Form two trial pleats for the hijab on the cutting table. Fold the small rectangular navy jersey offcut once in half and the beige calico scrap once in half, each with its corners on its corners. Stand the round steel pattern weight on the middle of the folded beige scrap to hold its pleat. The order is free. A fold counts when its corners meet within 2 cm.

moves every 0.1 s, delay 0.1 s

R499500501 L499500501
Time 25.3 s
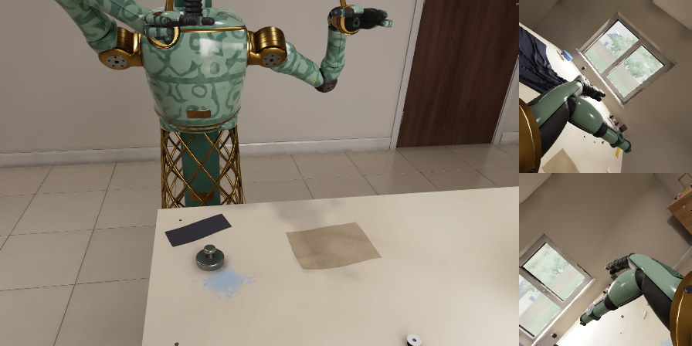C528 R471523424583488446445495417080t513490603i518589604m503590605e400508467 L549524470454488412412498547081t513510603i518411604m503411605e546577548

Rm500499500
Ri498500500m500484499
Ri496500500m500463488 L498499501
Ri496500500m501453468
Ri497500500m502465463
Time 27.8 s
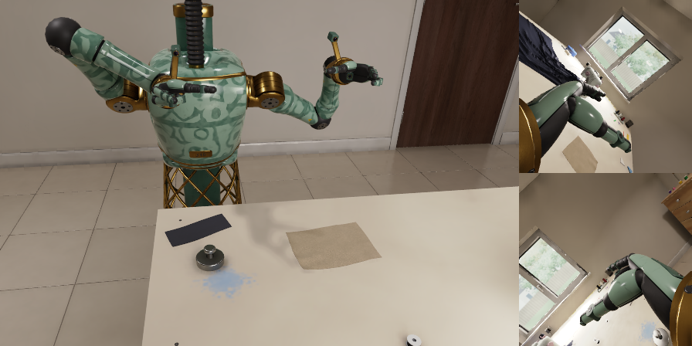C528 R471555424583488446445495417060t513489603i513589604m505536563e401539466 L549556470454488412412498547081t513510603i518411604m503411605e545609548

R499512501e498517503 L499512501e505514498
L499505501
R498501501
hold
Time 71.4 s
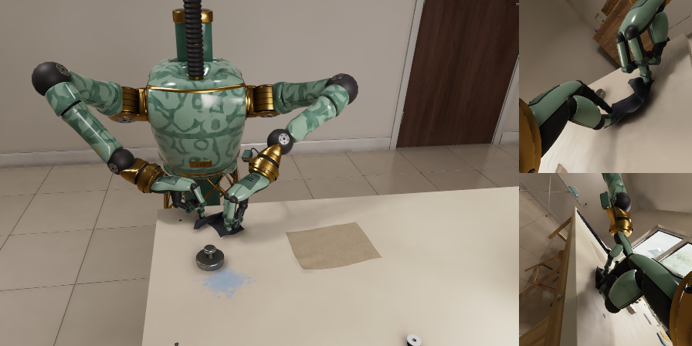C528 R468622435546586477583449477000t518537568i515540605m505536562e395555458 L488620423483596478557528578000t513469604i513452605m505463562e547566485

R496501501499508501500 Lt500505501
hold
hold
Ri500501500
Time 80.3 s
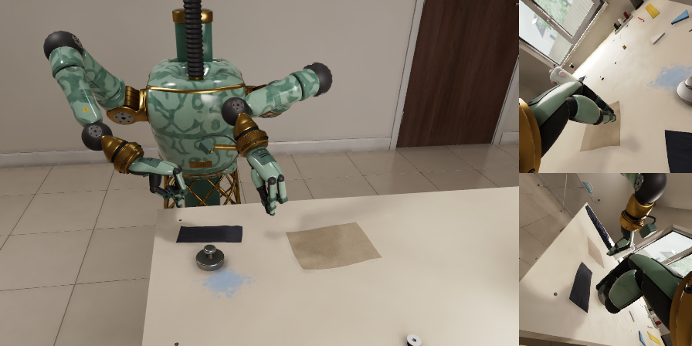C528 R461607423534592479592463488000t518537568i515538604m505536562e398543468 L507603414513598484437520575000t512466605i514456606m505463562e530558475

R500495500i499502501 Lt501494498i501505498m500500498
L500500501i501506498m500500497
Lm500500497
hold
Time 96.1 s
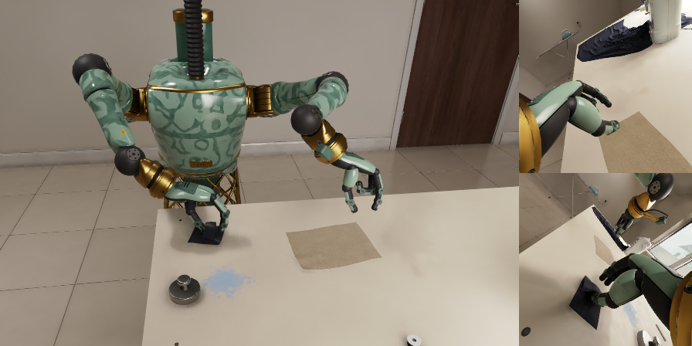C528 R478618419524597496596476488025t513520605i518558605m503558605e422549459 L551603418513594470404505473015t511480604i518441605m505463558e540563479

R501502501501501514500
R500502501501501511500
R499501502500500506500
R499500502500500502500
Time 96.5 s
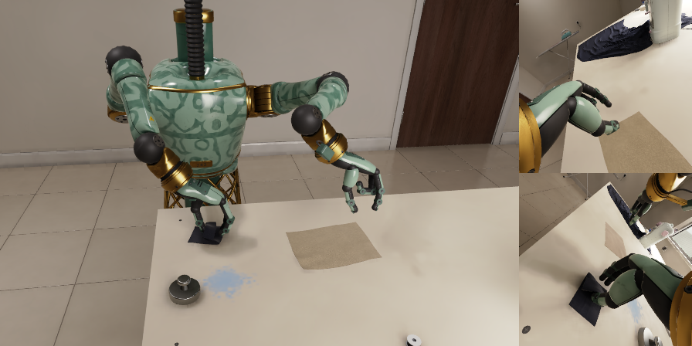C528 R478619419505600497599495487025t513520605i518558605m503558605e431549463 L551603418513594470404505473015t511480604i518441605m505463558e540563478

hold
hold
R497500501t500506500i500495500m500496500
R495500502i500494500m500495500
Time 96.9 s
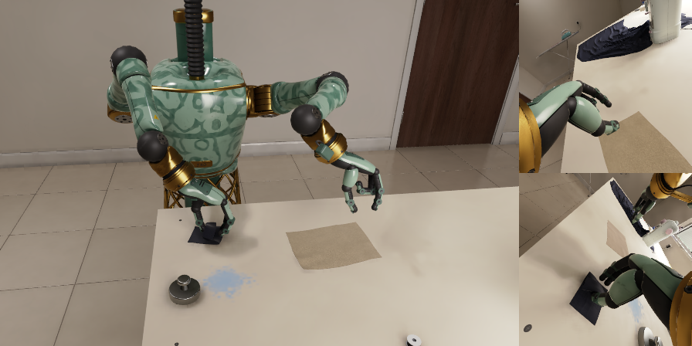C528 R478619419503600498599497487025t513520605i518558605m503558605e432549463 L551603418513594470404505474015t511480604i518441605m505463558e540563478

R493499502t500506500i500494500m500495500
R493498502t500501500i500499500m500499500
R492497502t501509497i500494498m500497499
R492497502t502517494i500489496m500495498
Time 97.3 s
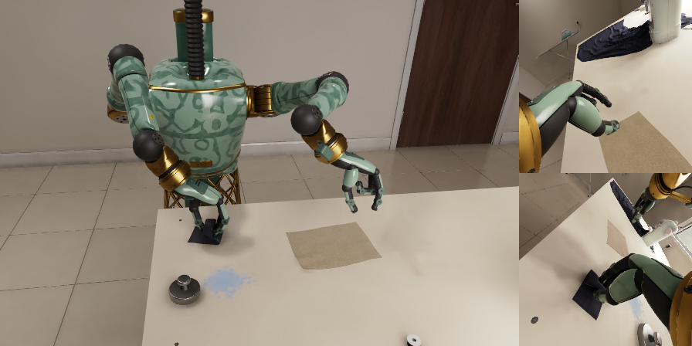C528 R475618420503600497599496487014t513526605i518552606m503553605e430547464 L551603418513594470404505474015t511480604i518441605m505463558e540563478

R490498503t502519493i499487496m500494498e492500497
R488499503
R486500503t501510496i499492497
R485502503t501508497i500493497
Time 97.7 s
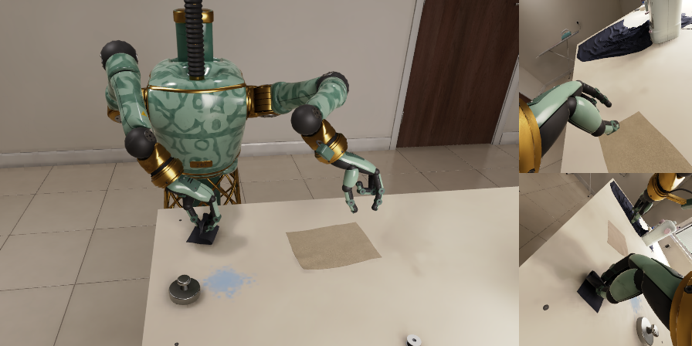C528 R471617420503600497599496487001t513535602i517547604m503549604e426546464 L551603418513594470404505473015t511480604i518441605m505463558e540563479

R486502503t501505498i501495498m500499500
R486501503t500502499i501497499
R486500503t500500501i500498500m500500501
R486497503t500499501i500499500m500501501
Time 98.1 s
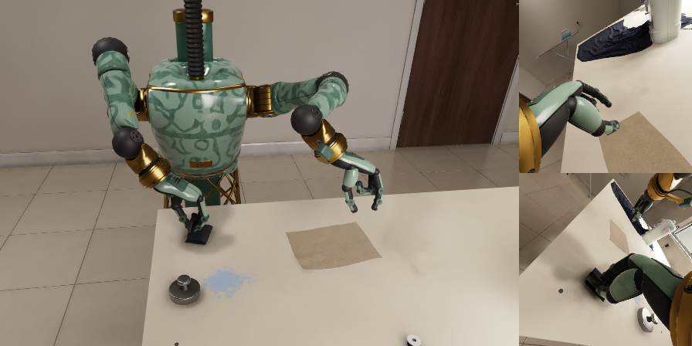C528 R465618421503600497599496487001t513534602i518547604m503549604e422544464 L551603418513594470404505474015t511480604i518441605m505463558e540563479

R486491503t500498501
R486485503
R488479503i500500501
R490475502t500499500i500501500
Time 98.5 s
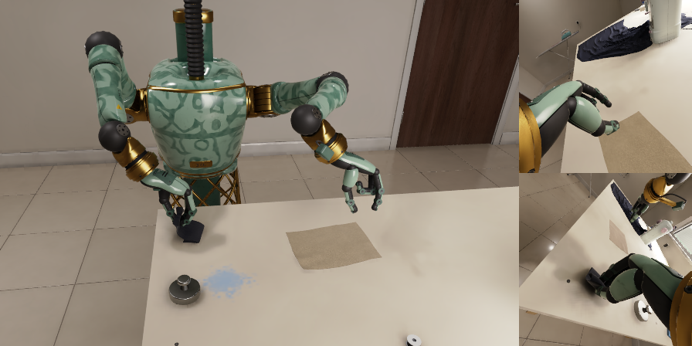C528 R459613422504600497599496487003t513532604i518547605m503550605e419540468 L551603418513594470404505474015t511480604i518441605m505463558e540563479

R494484501i500501500
R498495501t500499501
hold
hold
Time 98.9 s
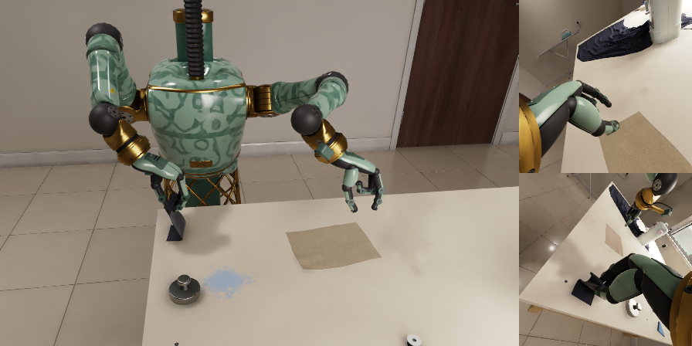C528 R457607422503600498599496487005t513531604i518548605m503550605e419539470 L551603418513594470404505473015t511480604i518441605m505463558e540563478

hold
hold
R505499501500498500500
R511498501500495500500
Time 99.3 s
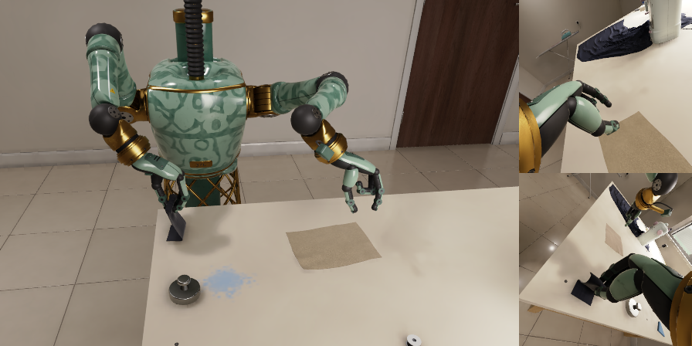C528 R458607422503600498599497488005t513531605i518548605m503550605e420539470 L551603418513594470404505474015t511480604i518441605m505463558e540563479

R515501501500494500500
R517505500500495499500e507510489
R517509501500497499500e507511489
R514512501
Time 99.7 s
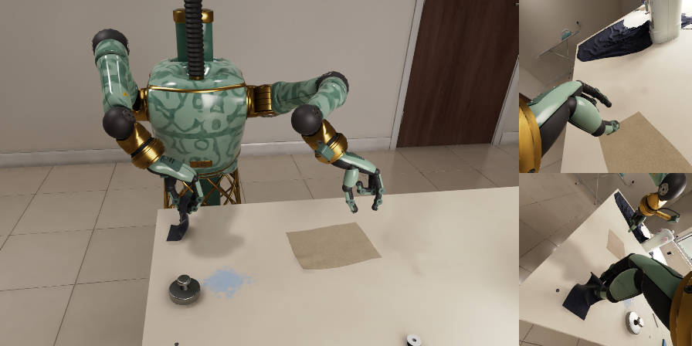C528 R466609422503600498600496495005t513531605i518548605m503550605e423542467 L551603418513594470404505473015t511480604i518441605m505463558e540563478

R511512500500500497500
R508510501500500493500
R502507501500500489500
R497504501500500486500
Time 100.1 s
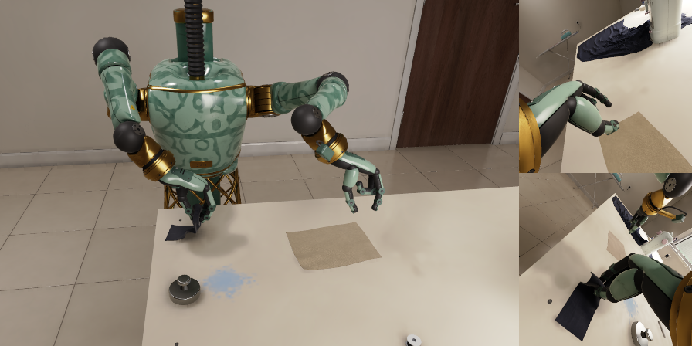C528 R470613421511599498599489495005t513531605i518548605m503550605e423545464 L551603418513594470404505474015t511480604i518441605m505463558e540563479

R492502501500500483500
R489502501500500482500
R488504501500500482500
R488505501501500482500e466525488
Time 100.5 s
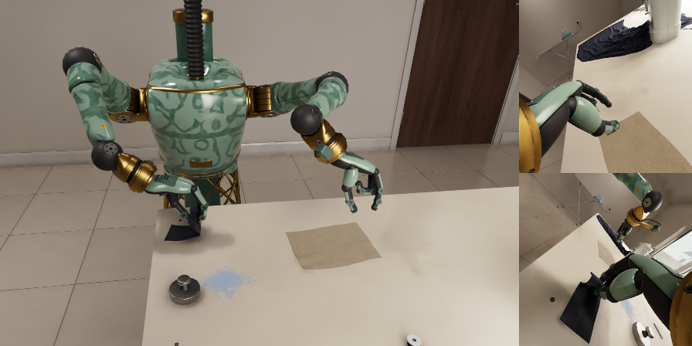C528 R468614421536593498593464495005t513531605i518548605m503550605e410549459 L551603418513594470404505474015t511480604i518441605m505463558e540563479

R489505501501500482500
R490506501500500482500
R491506502500500483500
R493504501500500486500
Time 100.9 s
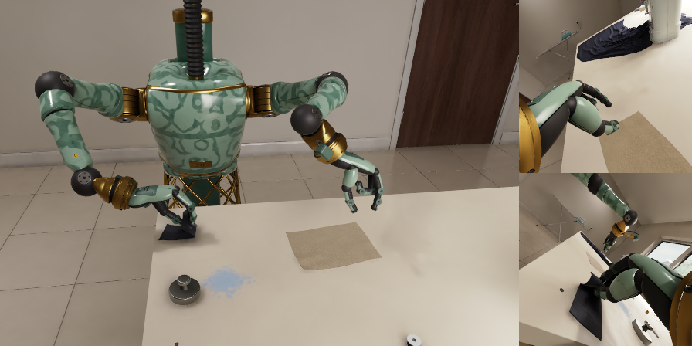C528 R464617421563578499578437495005t513531605i518548605m503550605e394563454 L551603418513594470404505474015t511480604i518441605m505463558e540563479

R496502501500500492500
hold
hold
R500500501500500500500
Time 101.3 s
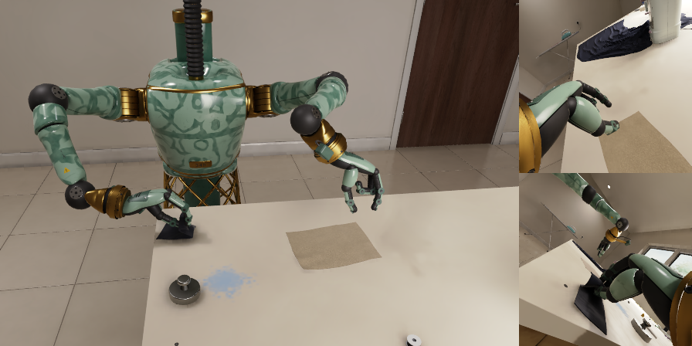C528 R463617421568573499573432495005t513531605i518548605m503550605e392566454 L551603418513594470404505473015t511480604i518441605m505463558e540563479

R500500501
R502498502498502504500
R505494502495505512500
R508491501496507518500
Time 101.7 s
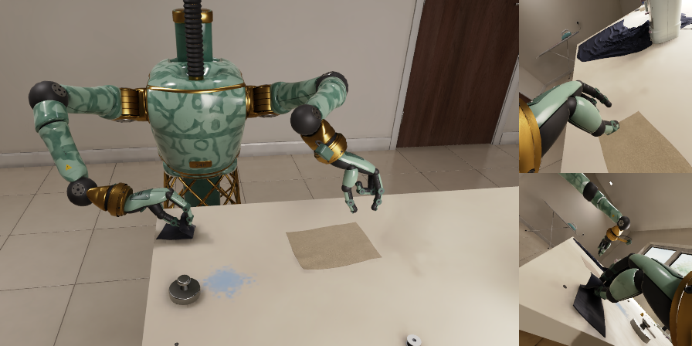C528 R464616421562578494578438494005t513531605i518548605m503550605e393562455 L551603418513594470404505473015t511480604i518441605m505463558e540563479

R512491500501507521500
R515494499505506522500
R518498497505506522500
R520501497504507520500
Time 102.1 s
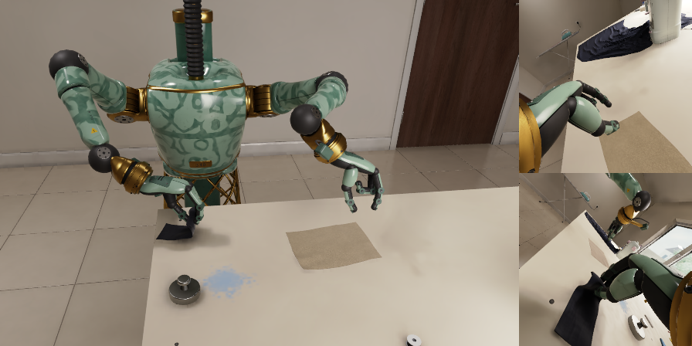C528 R469614420532595494593468484005t513531605i518548605m503550605e410548460 L551603418513594470404505473015t511480604i518441605m505463558e540563478

R521504498504507518500
R521506498503506516500
R521506498502505513500
R520505499501504509500e530512502
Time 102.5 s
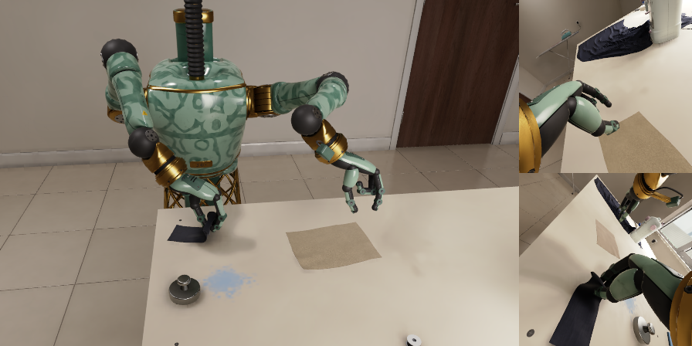C528 R479617418506600496596493474005t513531605i518548605m503550605e432546466 L551603418513594470404505473015t511480604i518441605m505463558e540563478

R517504499e515512496
R512502499e508510495
R509501500e506509496
R505500501
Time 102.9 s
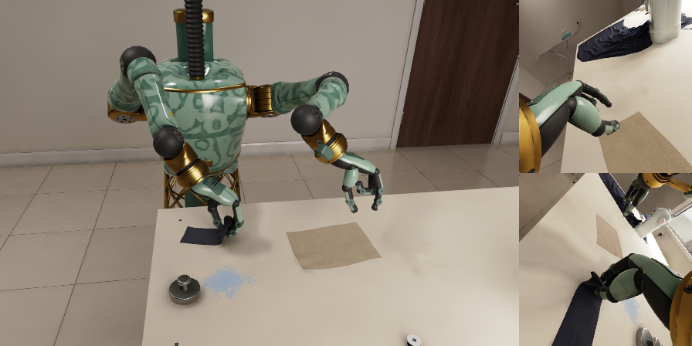C528 R485618417503600497596497472005t513531605i518548605m503550605e437550465 L551603418513594470404505474015t511480604i518441605m505463558e540563478

hold
hold
R499500501
hold
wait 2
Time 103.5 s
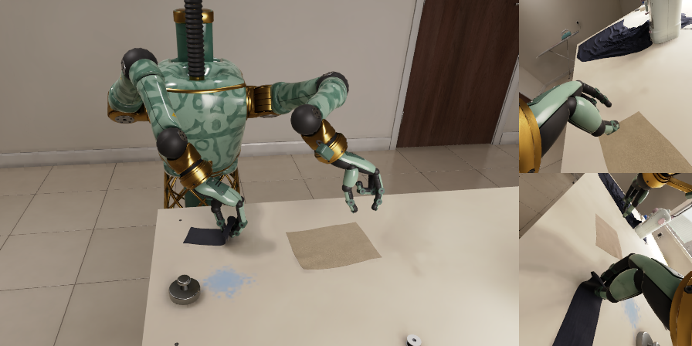C528 R486618417503600497596496472005t513531605i518548605m503550605e437550465 L551603418513594470404505473015t511480604i518441605m505463558e540563478

hold
R498500502
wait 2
R496496502500498498500
R493493502500496495500
R490491502499496491500
R487491502498496488500
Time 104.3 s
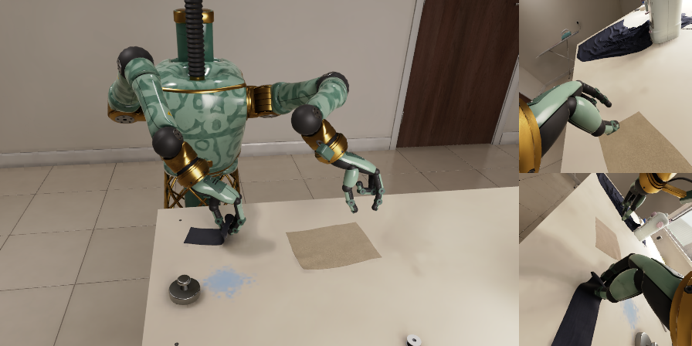C528 R484616418508600497597491476005t513531605i518548605m503550605e431548463 L551603418513594470404505473015t511480604i518441605m505463558e540563478

R485492502498495485500
R484494503498495483500
R484498503498497483500
R484502503497498483500
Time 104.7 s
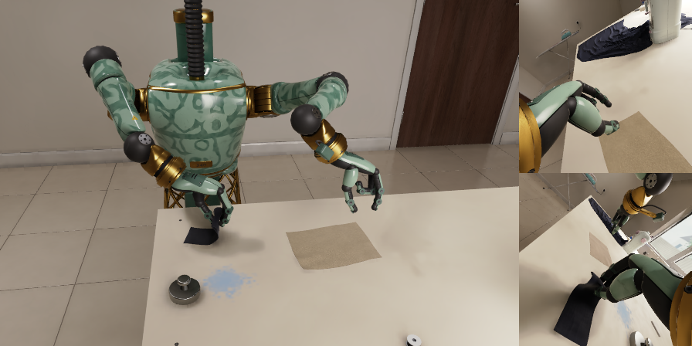C528 R479613418529596495594471483005t513531605i518548605m503550605e417549459 L551603418513594470404505474015t511480604i518441605m505463558e540563479

R485505503498498482500
R486507502498499482500e464534488
R488508502498500483500e470535491
R490508502499500485500e479532494
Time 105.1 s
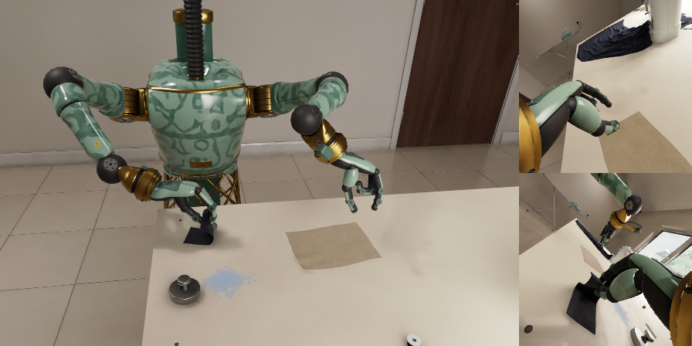C528 R473614419557582492581443486005t513531605i518548605m503550605e395564454 L551603418513594470404505474015t511480604i518441605m505463558e540563479

R493505502499500486500e487526496
R496503501498500489500e493520497
R499502501499500494500
R500501502
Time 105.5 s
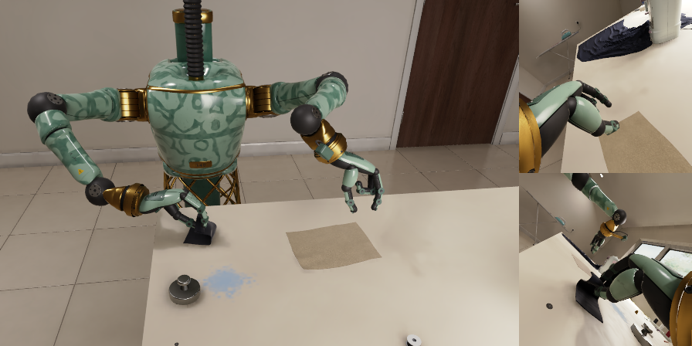C528 R471616419571570491569429487005t513531605i518548605m503550605e390572453 L551603418513594470404505474015t511480604i518441605m505463558e540563479

hold
hold
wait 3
R501499502
hold
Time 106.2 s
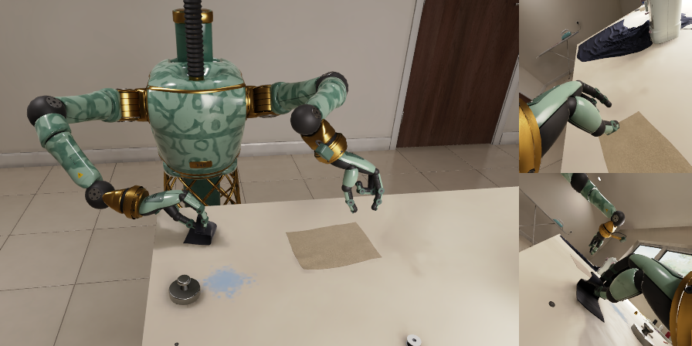C528 R471616419571570491568428487005t513531605i518548605m503550605e390572453 L551603418513594470404505473015t511480604i518441605m505463558e540563479

hold
hold
R499501501t500499500i500501500
R499502501t500495500i500505501m500504500
R500502501t500490500i500509500m500508500
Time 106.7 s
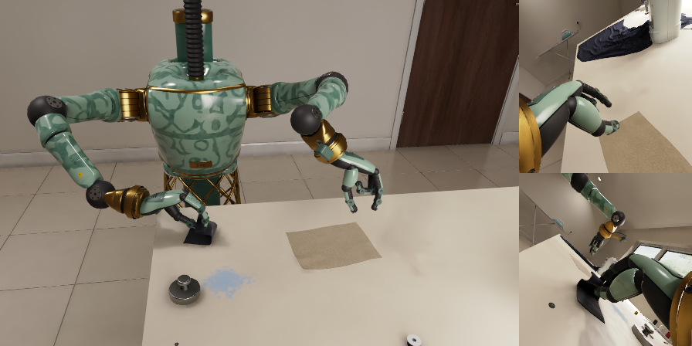C528 R472617419571570491568428487008t513530605i518549605m503551605e390572453 L551603418513594470404505474015t511480604i518441605m505463558e540563479

R500502501t500490500i500509500m500508500
hold
hold
hold
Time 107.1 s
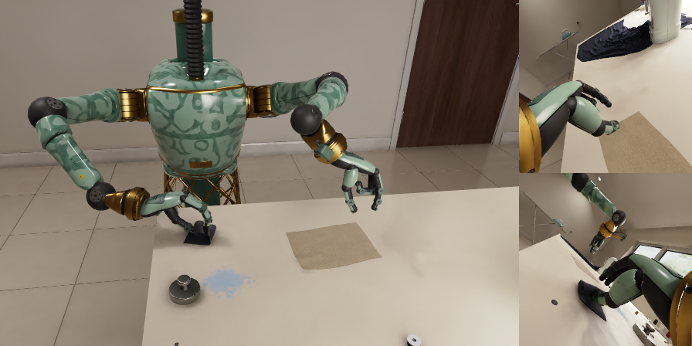C528 R472617419571570491568428487026t513520604i518559605m503559605e391573452 L551603418513594470404505474015t511480604i518441605m505463558e540563479

Ri500501500
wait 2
R495499502
R490499503
R487498503500500502500
R487497502501500506500
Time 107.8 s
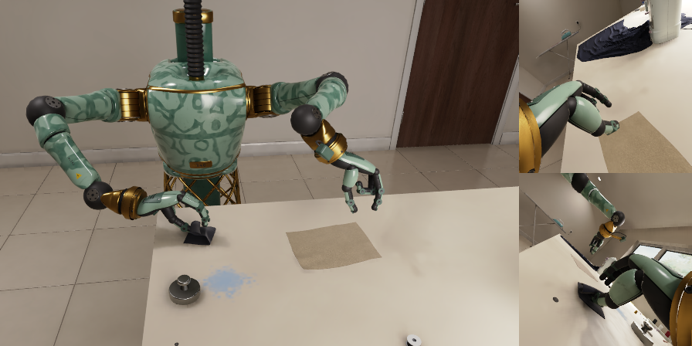C528 R470617419571570491568428487026t513520604i518559605m503559605e389572453 L551603418513594470404505474015t511480604i518441605m505463558e540563479

R490494502501500509500
R493490503501500511500
R497486502501500514500
R500485501501500515500
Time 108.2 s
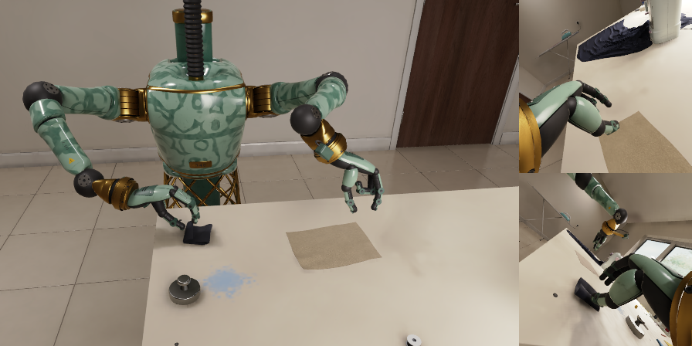C528 R465614420560580492579440486026t513520604i518559605m503559605e390560457 L551603418513594470404505473015t511480604i518441605m505463558e540563479

R500490501501500510500
hold
hold
R499500501
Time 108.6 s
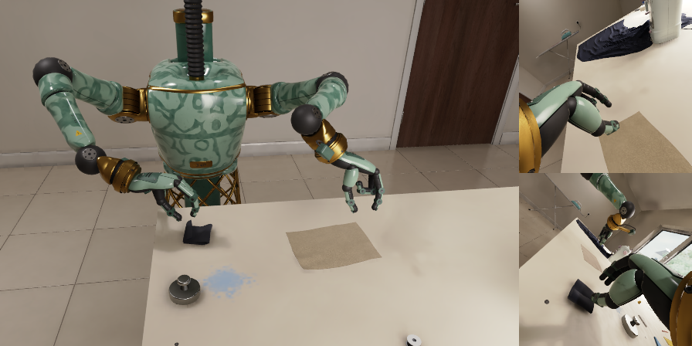C528 R464611420550587493585450485026t513520604i518559605m503559605e394555459 L551603418513594470404505473015t511480604i518441605m505463558e540563479

hold
hold
R504499501500499506500t500503500i500498500m500498500
R508498501501499513500t500505500i500490500m500490500
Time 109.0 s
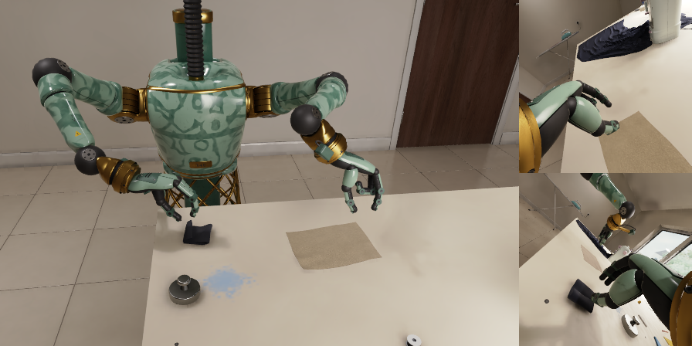C528 R464611420549587493586451485026t513520605i518559605m503559605e396553459 L551603418513594470404505474015t511480604i518441605m505463558e540563479

R511498501501499517500t500505500m500495500
R513499501501498518500t500505500i500495500m500495500
R514501501501498518500t500504500i500497500m500497500
R514502501501498517500t500504500
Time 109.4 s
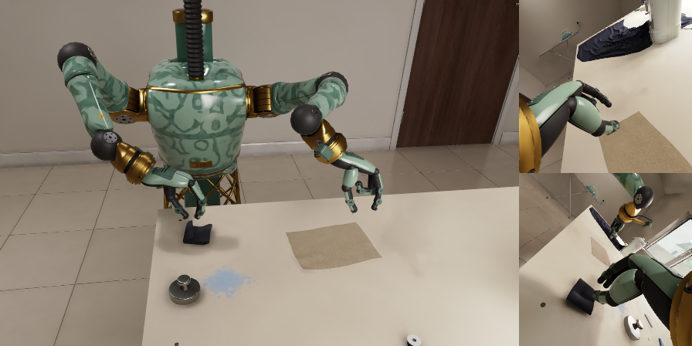C528 R468610420528596496595472487014t513525605i518550605m503552605e410546462 L551603418513594470404505473015t511480604i518441605m505463558e540563479

R513503500501498515500t500504499i500496499
R510504500500499513500t500502500i500499500e529506501
R505503501500500507500i500501500
hold
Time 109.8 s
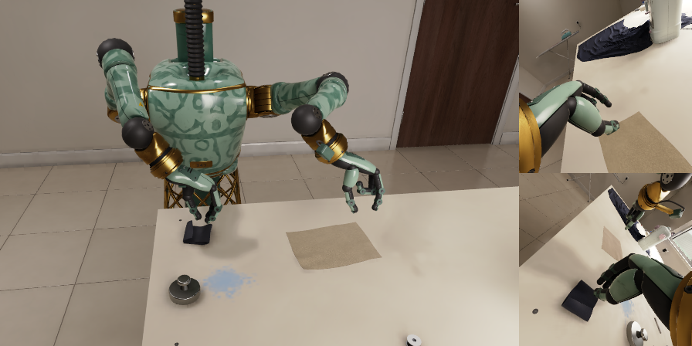C528 R474612419503600497599497489007t513529604i518548605m503550605e427546464 L551603418513594470404505473015t511480604i518441605m505463558e540563478

hold
hold
hold
hold
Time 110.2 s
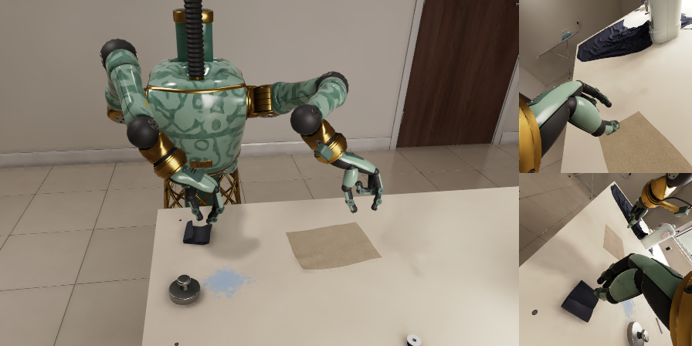C528 R474612419503600498599497489007t513529605i518549605m503550605e427546464 L551603418513594470404505474015t511480604i518441605m505463558e540563479

hold
R498501501
hold
R498500501
hold
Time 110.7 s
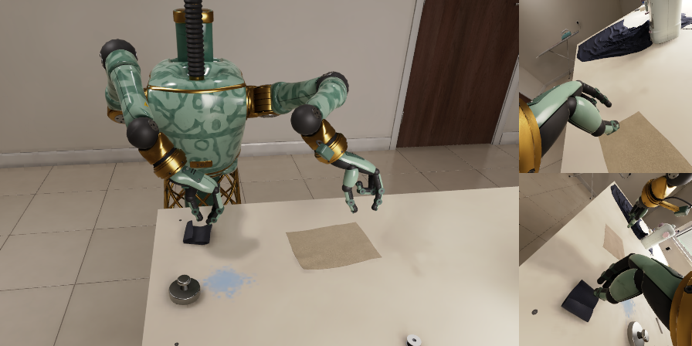C528 R474612419503600498599497489007t513529605i518549605m503550605e427546464 L551603418513594470404505473015t511480604i518441605m505463558e540563479

hold
R494500503500497500500t500491500i500508500m500508500
R489501505500495501500t500483500i500516500m500515500
R487502505501495501500m500515500
R486503506501495501500
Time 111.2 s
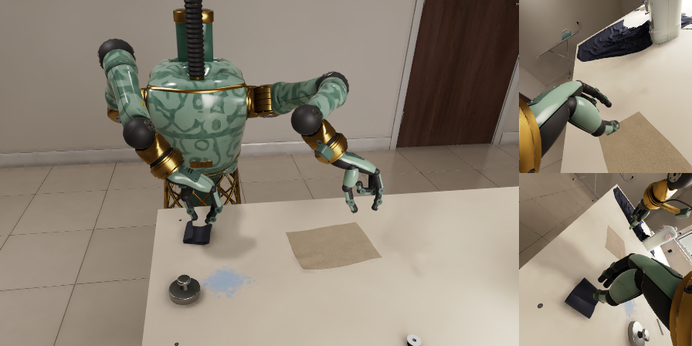C528 R471612420502600498600498494028t513519605i518560605m503560605e425545464 L551603418513594470404505473015t511480604i518441605m505463558e540563479

R486505506500494501500
R488507506500494501500t500499500
R489509506501496501500
R490511505501497501500e502506495
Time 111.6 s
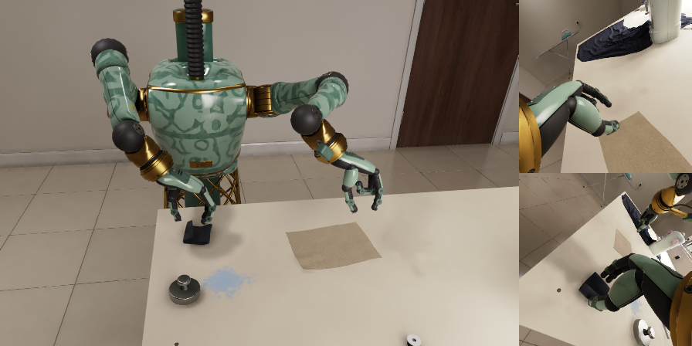C528 R466615422501600499600499502040t513513605i518565605m503566605e422546463 L551603418513594470404505474015t511480604i518441605m505463558e540563479

R493510503500498500500e504506495
R496508502500499500500e502506495
R497507502
R498505502
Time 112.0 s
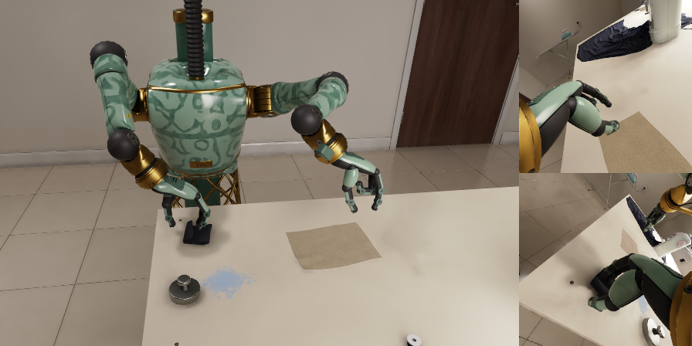C528 R463619423500600500600500505040t513513605i518565605m503566605e422546462 L551603418513594470404505473015t511480604i518441605m505463558e540563479

hold
hold
hold
Rt501513500i500495501
Rt500511501i501495501
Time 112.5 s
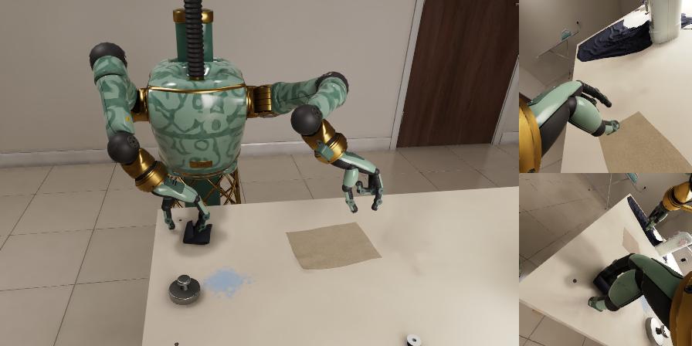C528 R463620423500600500600500505040t513513605i518565605m503566605e422547462 L551603418513594470404505473015t511480604i518441605m505463558e540563479

Rt501511500i501495501
Rt501510500i500495501
Ri500495500
Ri499494500
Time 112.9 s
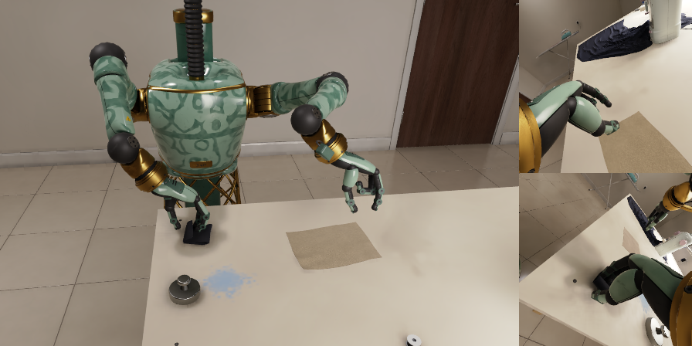C528 R463620423500600500600500505024t514526605i519560607m503566605e422547462 L551603418513594470404505473015t511480604i518441605m505463558e540563479

Ri499492499
Ri499493499
Ri500494499
hold
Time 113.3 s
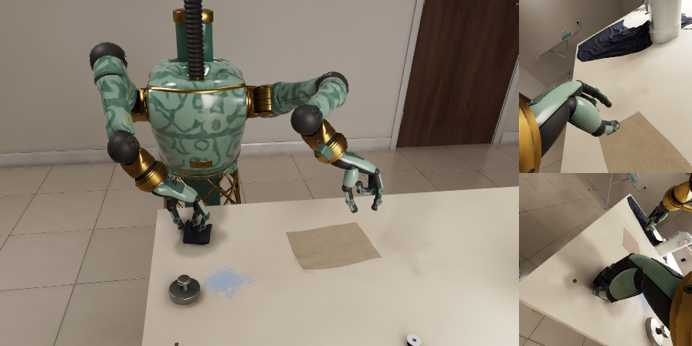C528 R463620423500600500600500505015t515530605i518550606m503566605e422547462 L551603418513594470404505474015t511480604i518441605m505463558e540563479

hold
hold
R499500500
R499500498500501500500
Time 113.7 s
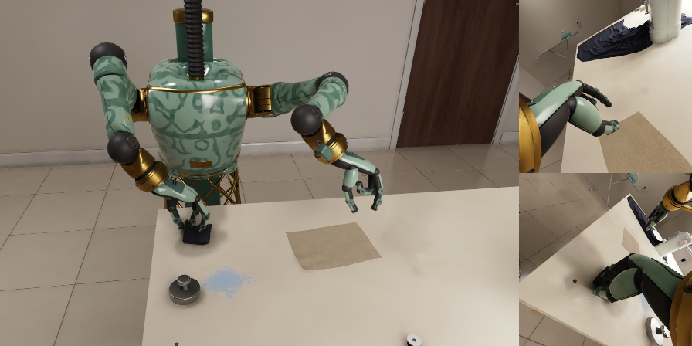C528 R463620423500600500600500505014t515531605i518548606m503566605e422547462 L551603418513594470404505474015t511480604i518441605m505463558e540563479

R499500497
R499499497500502500500
R499499498
R499499498499501500500
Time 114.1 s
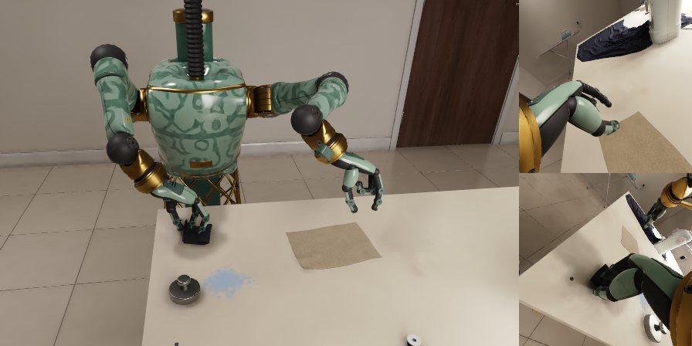C528 R463620422500600500600500502014t515531605i518548605m503566605e423548461 L551603418513594470404505474015t511480604i518441605m505463558e540563479

hold
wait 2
Rt501505499i499494498m500497501
Rm500496501
Rm500496500
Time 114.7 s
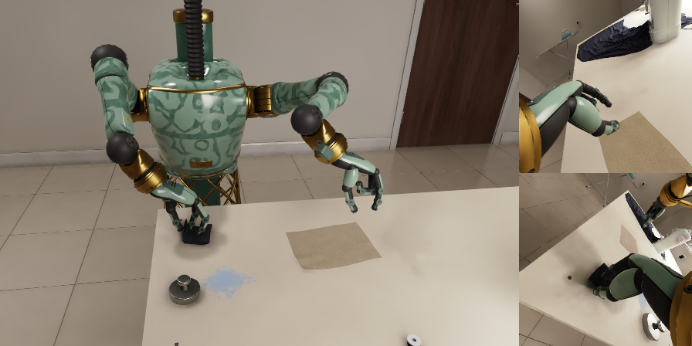C528 R463620421500600499600500502010t515533605i518545605m503565606e423548461 L551603418513594470404505473015t511480604i518441605m505463558e540563479

Rt500503499m500495500
Rm500495499
Rm500495499
Rm500495499
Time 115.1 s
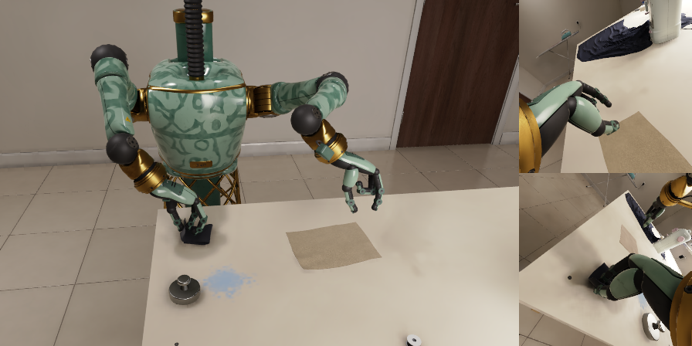C528 R463620421500600499600500502007t515533605i517545605m503560606e423548461 L551603418513594470404505473015t511480604i518441605m505463558e540563479

Rm500495499
Rm500495499
Rm500495499
Rm500495499
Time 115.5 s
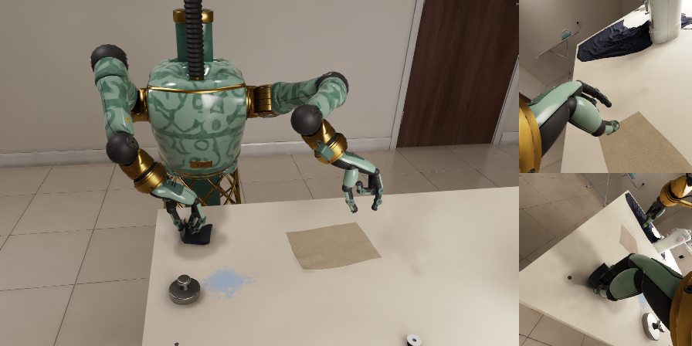C528 R463620421500600499600500502004t515533605i517545605m503554604e423548461 L551603418513594470404505473015t511480604i518441605m505463558e540563479

Rm500496499
Rt501508497i500496498m500497500
Rm501494497
Rm501494497
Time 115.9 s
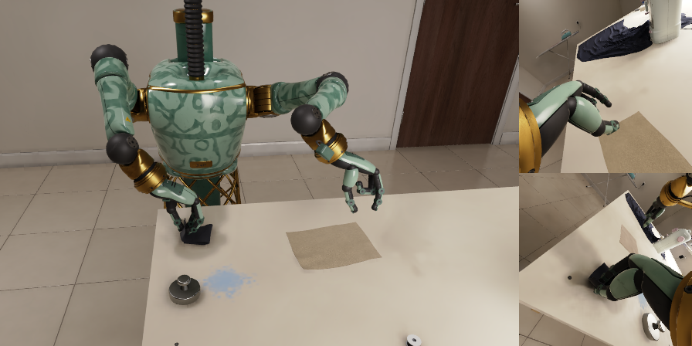C528 R463620421500600499600500502000t515534604i517545604m503548603e423548461 L551603418513594470404505473015t511480604i518441605m505463558e540563479

Ri500494498m500494497
Rm500494497
Rm500494497
Ri499495498m500495496
